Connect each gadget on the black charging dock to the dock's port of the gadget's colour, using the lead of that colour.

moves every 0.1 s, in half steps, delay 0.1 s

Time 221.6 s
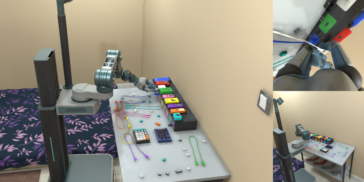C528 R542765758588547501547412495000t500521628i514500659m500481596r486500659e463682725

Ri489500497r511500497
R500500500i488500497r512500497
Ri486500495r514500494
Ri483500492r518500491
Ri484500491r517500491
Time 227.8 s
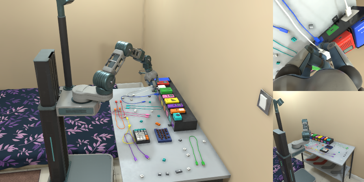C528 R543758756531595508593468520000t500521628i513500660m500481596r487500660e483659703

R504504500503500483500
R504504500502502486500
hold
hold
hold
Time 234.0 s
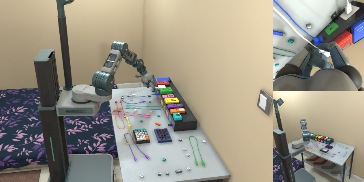C528 R541759756552585510584447515000t500521628i511500658m500481596r491500658e475660705

R510500502
R512500501
R513500501i498500500r500500499
R513500501i497500499r499500499
Ri496500500
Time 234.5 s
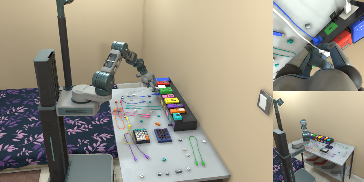C528 R542759757552585509584448515000t500521628i511500658m500481596r490500658e476660705

Ri495500499r501500499
Rr503500499
R509500500499502498500i496500498r506500498
R505500498
R501500497
hold
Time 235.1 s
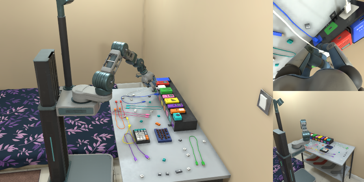C528 R541759757552585509584447514000t500521628i509500658m500481596r489500658e475660706

hold
hold
Ri509500500r491500500
hold
hold
Ri509500500r493500500
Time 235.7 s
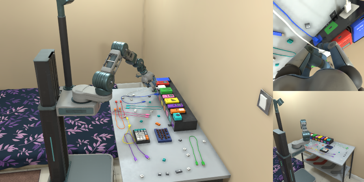C528 R542759756552585509584447514000t500521628i516500658m500481596r483500658e476661705

Ri504500500r497500500
Ri501500500r499500500
Rr501500500
hold
Ri500500499
Ri500500499
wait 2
R492480497
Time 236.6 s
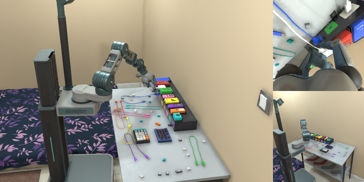C528 R542759756552585509584447514000t500521628i520500657m500481596r480500658e475661706

R481464491500498500500
R465476476500492500500
R452504458500486500500
R443528447500482500500
R438542440500480500500
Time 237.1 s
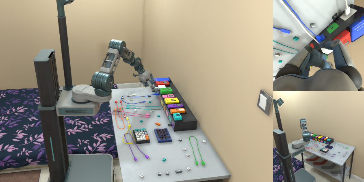C528 R533757750552585512582447520000t500521628i520500657m500481596r480500658e470654697

R441548441501480502500
R447544445501482502500
R460532459501486502500
R472522473500490500500
R487512486498494501500
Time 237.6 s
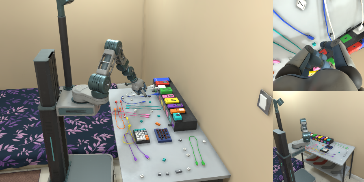C528 R520767737549585521578447532000t500521628i520500657m500481596r480500658e465653690

hold
R500500500
hold
hold
R500500500
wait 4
R499520498
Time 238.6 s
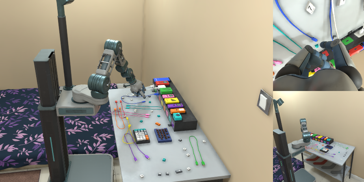C528 R519768736548585521578447534000t500521628i520500657m500481596r480500658e465653690

R499538498502498499500
R499540498
R499532498
R499524498e504518509
R500520500e502516505
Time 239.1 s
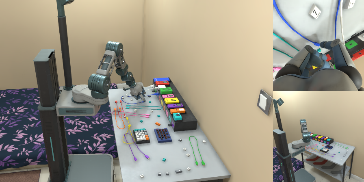C528 R518776736548585522577447534000t500521628i520500657m500481596r480500658e467658694

R500510500e502508504
Re501502502
hold
hold
Ri492500500r509500500
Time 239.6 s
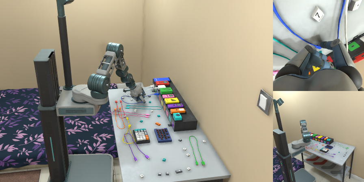C528 R518778736548585522577447534000t500521628i520500657m500481596r480500658e468659695

Ri482500490r519500490
Ri482500490r519500490
Ri482500489r518500489
Ri483500488r517500488
hold
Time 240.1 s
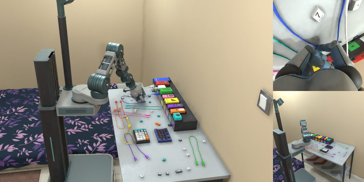C528 R518778736548585522577447534000t500521628i508500652m500481596r493500653e468659695

hold
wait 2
R508486499500508500500
R518474496500516500500
R537478494500522500500
R551492490500524500500
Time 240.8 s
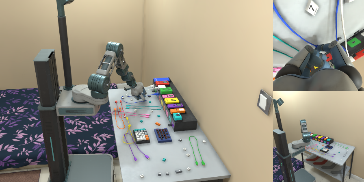C528 R523774735550585517580447527000t500521628i508500652m500481596r493500653e468658694

R551500492500520500500
R540500497500516500500
R523502503
R506506508
R499506507
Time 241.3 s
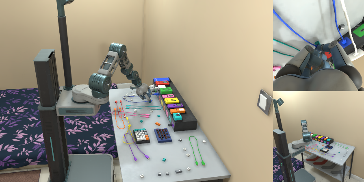C528 R531775734552585511583447517000t500521628i508500652m500481596r493500653e473661696

hold
R500500500500502500500
hold
hold
Ri507500505r493500504
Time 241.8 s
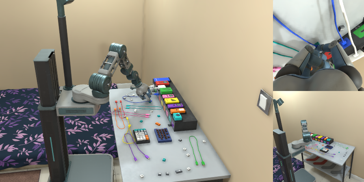C528 R531775735552585511583447516000t500521628i508500652m500481596r493500653e472661697

Ri512500506r487500505
hold
Ri509500503
hold
hold
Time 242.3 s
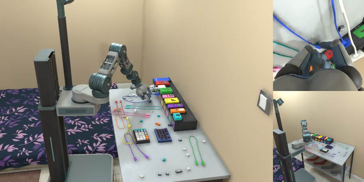C528 R531775735552585511583447516000t500521628i520500658m500481596r480500657e472661697

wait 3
R497504499500498500500
R495508498500496500500
R495510498500496500500
R497508497
R497504499500498500500
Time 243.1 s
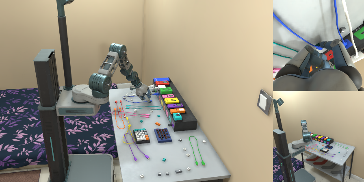C528 R530777735552585512583447518000t500521628i520500658m500481596r480500658e473662697

hold
hold
hold
Ri492500500r508500500
hold
Ri491500500r509500500
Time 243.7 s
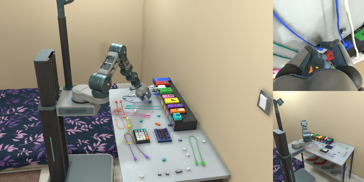C528 R530777735552585513583447519000t500521628i515500658m500481596r485500658e472662697

Ri494500500r506500500
Ri490500498r510500498
Ri489500497r511500497
Ri487500495r513500495
Ri483500492r516500493
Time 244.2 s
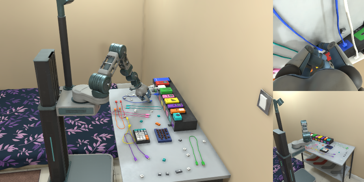C528 R530777735552585513583447519000t500521628i514500660m500481596r487500660e472662697

Ri482500490r518500490
Rr517500491
hold
hold
R499484498
R496466500
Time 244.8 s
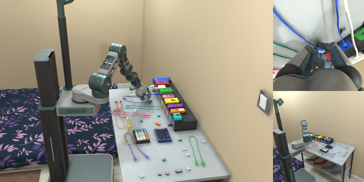C528 R530776734551585512583447519000t500521628i513500660m500481596r487500660e472661696

R485452500500502500500
R471450500500504500500
R461446500500504500500
R453444499500506500500e457466473
R450442501500506500500
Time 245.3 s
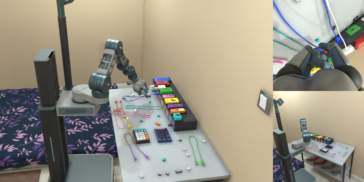C528 R522762734552585511583447516000t500521628i513500660m500481596r487500660e464651690

R449440503498506501500
R450438505497504503500
R448436506497502508500
R446434507499502512500
R443432510497500512500
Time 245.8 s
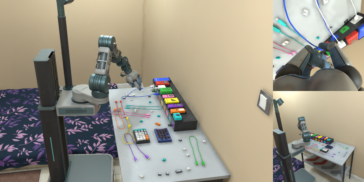C528 R508745735548587509586451514000t500521628i513500660m500481596r487500660e455642681

R444432512497500512500
R444432512497500512500
R446430516498500514500
R446430522497500512500
R449436532497500503500
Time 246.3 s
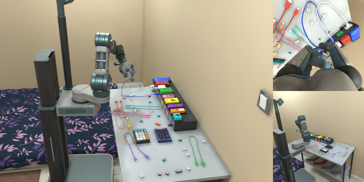C528 R493727739538592507591461515000t500521628i513500660m500481596r487500660e451636673

R449440543499500494500
R455444555502500484500
R461452564503500477500
R470466575504502474500
R481480583505500472500
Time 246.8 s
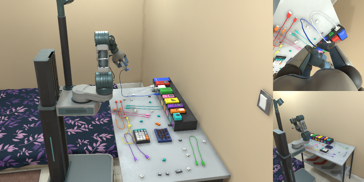C528 R482713754551586509585449514000t500521628i513500660m500481596r487500660e447637685

R499502586504500474500
R514520584502500479500
R525534581503500483500e485542584
R534542575504500485500
R541548563503500488500
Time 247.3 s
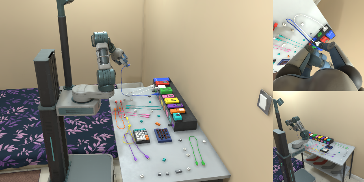C528 R486718775565575510574434512000t500521628i513500660m500481596r487500660e443646709

R548550557502498490500
R554550546502498499500
R558548535501498508500
R563548524500498511500
R565550517499498512500
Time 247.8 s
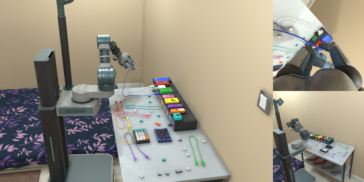C528 R500731786564576511575435512000t500521628i513500660m500481596r487500660e449654720

R565552512499500513500
R565552512499500513500
R565554512499498512500
R562558511499494512500
R561562510500494509500
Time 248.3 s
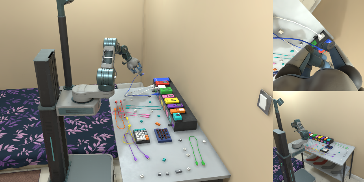C528 R516746790556583509581444514000t500521628i513500660m500481596r487500660e460661725

R561562508501492506500
R547550507502492504500
R532534503502496504500e524526500
R516516502501498502500
hold
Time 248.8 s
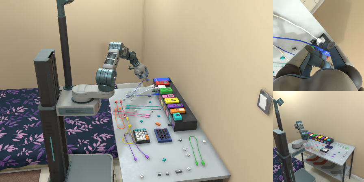C528 R527757791552585512583447518000t500521628i513500660m500481596r487500660e468669728

R500500500
hold
hold
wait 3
R510502502
R520504504499500503500
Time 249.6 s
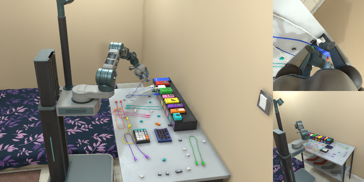C528 R527757791552585512583447518000t500521628i513500660m500481596r487500660e469669728

R522506505
R522506505
R520504504501500502500
R520504504
hold
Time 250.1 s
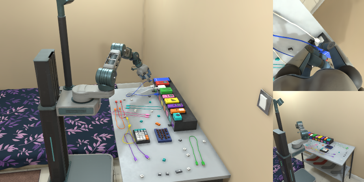C528 R533759793550586512584448518000t500521628i513500660m500481596r487500660e472671730

hold
hold
hold
hold
R500500500498500501500
hold
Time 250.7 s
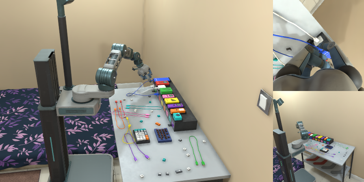C528 R534759793550586511584449518000t500521628i513500660m500481596r487500660e472672730

hold
R504500500
R507500501
R509500500
R507500501
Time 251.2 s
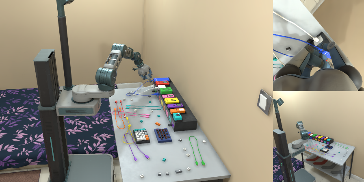C528 R535759793550586511584449519000t500521628i513500660m500481596r487500660e473672730

R509500500
R507500501
hold
hold
hold
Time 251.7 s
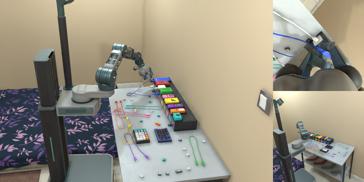C528 R536760793550586511584449519000t500521628i513500660m500481596r487500660e474672731

R504500500502500495500
R504502500502500490500
hold
R506500499
R509496500500500509500
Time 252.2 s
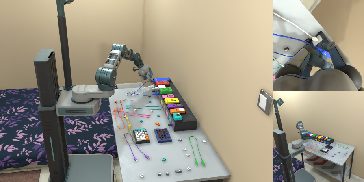C528 R536760793553584511582446519000t500521628i513500660m500481596r487500660e473673731

R512492501497500519500
R512494501498500516500
R507498501
R504502500503500492500
R503504501503500483500
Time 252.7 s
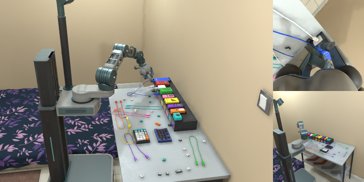C528 R536759793545589510587454519000t500521628i513500660m500481596r487500660e475672731

R504504498502500486500
hold
R504500500
hold
hold
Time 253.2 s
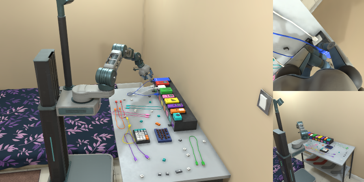C528 R536760793551585512583447519000t500521628i513500660m500481596r487500660e473672731

R509498500500500504500
R511496500500500509500
R511496500
hold
R507500501500502496500
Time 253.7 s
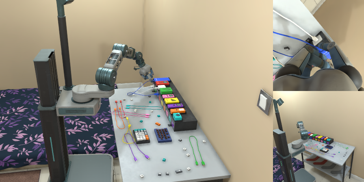C528 R537759793548587511585451519000t500521628i513500660m500481596r487500660e475672730

R509502500500502491500
R507502501501500493500
R509500500
hold
R511500500501500502500
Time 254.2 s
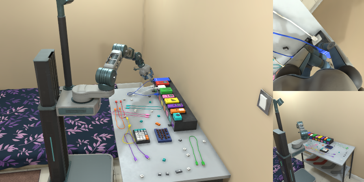C528 R537759793551585511583448519000t500521628i513500660m500481596r487500660e474673731

hold
R509498500
R511500500
R512500501
hold
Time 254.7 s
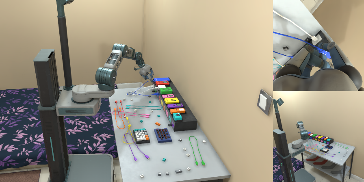C528 R537759794550586511584449519000t500521628i513500660m500481596r487500660e475673731

hold
hold
Ri495500497r505500497
Ri494500495r505500496
Ri493500495
Ri490500494r508500495
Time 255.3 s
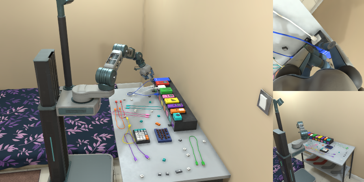C528 R538760794550586511584449519000t500521628i514500659m500481596r487500659e475673731

R503498497i485500492r511500493
R498498496i483500491r515500492
R497498497
hold
R497500499
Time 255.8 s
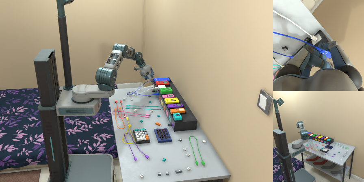C528 R538759793550586511584449519000t500521628i513500658m500481596r487500658e475672731

Ri495500499r505500499
Ri492500498r509500498
Ri489500497r512500497
Ri487500495r514500494
R500498500i483500492r518500491
Ri482500490r517500491
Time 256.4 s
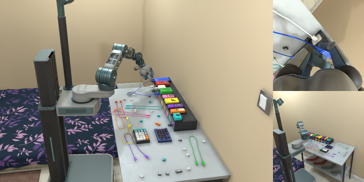C528 R537759793550586511584449519000t500521628i513500660m500481596r487500660e474672731

hold
hold
Ri508500501r493500501
Ri509500500r491500500
hold
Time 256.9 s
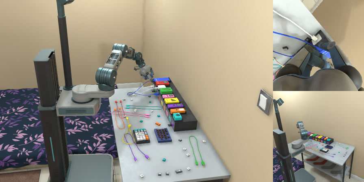C528 R537759793550586511584449519000t500521628i517500660m500481596r483500661e474672731

Ri506500500r494500500
Ri501500499r499500499
Ri499500498r501500498
hold
Rr501500498
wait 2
R491502500500504500500
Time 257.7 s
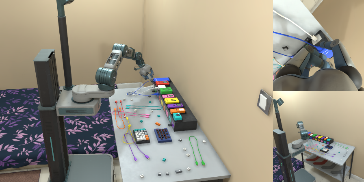C528 R537759793550586511584449519000t500521628i520500658m500481596r480500658e474672731

R486504498499506498500
R484504498501506497500
R488504497501504497500
R492502497
hold
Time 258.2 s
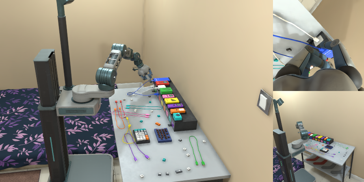C528 R534760793552585510584447515000t500521628i520500658m500481596r480500658e472672731

R500500500
hold
Ri491500500r509500500
hold
Ri491500500
Ri495500499r505500499
hold
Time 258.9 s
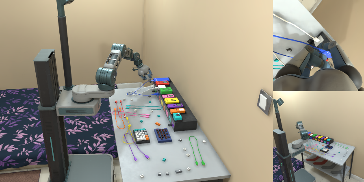C528 R534760793552585510584447515000t500521628i512500658m500481596r488500658e472672731

Rr502500500
Ri497500499r504500499
Ri496500499r506500499
Ri495500498r507500498
Ri494500498r507500498
Ri492500497r507500497
Ri491500496r507500496
Ri490500494r505500496
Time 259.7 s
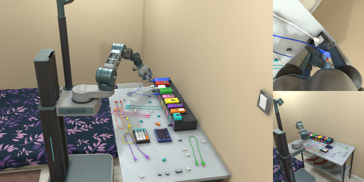C528 R534760793552585510584447515000t500521628i511500659m500481596r490500659e472672731

hold
R503500503500502500500
R506500504500504500500
R508500503
R511500500
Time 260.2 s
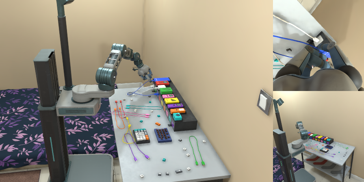C528 R535760793552585509584447514000t500521628i510500658m500481596r489500658e472673733

R513500501
R515500500
Ri501500500r502500500
Ri501500500r503500499
R514500498i501500501r505500499
